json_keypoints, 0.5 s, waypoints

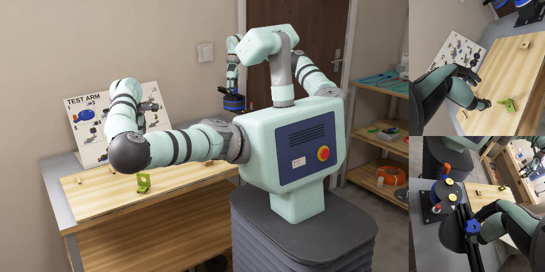R 568 -162 228, 11 -15 -98, -55 81 -18, 28, tips 13 19 105, 18 59 105, 4 59 105. L 338 363 231, 0 0 -100, -91 42 0, 42, tips 13 -12 105, 20 -66 105, 5 -67 105. Base. Camera -697 695 692, 80 -44 -41, -50 -86 -5
{"right": {"points": [555.6, -143.6, 346.3, 581.6, -181.3, 232.8, 555.1, -142.1, 223.9], "thumb": [12.6, 18.5, 104.7], "index": [17.5, 59.3, 105.5], "middle": [3.8, 59.2, 105.4]}, "left": {"points": [337.9, 363.4, 351.0, 310.3, 376.6, 230.9, 366.5, 350.2, 231.2], "thumb": [12.6, -11.7, 104.9], "index": [20.2, -66.3, 105.4], "middle": [5.4, -66.6, 105.4]}, "base": [0.0, 0.0, 0.000]}

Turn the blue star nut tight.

{"right": {"points": [560.2, -140.9, 346.1, 574.1, -174.6, 231.0, 564.0, -149.7, 225.7], "thumb": [16.1, 52.3, 90.1], "index": [17.3, 35.2, 96.6], "middle": [3.7, 47.0, 100.3]}, "left": {"points": [338.2, 363.2, 351.0, 310.3, 376.5, 230.9, 366.9, 349.9, 231.1], "thumb": [12.2, -11.5, 104.9], "index": [20.2, -66.9, 105.4], "middle": [5.4, -67.1, 105.3]}}
